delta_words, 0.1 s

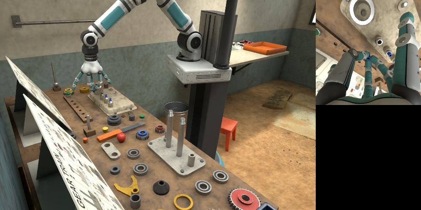R -319 467 1099, -1 100 0, 50 0 -87, 7, tips 0 -11 146, 100 -33 140, 7 9 146, -7 10 146, -95 -31 142. Base. Camera 572, 2 45 89, 100 -4 0

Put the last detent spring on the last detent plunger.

R right 30 down 4 away 15 ccw 5 tipright 1 close 7t500506496i499501501m495494496r504496497l506502503 B500500500
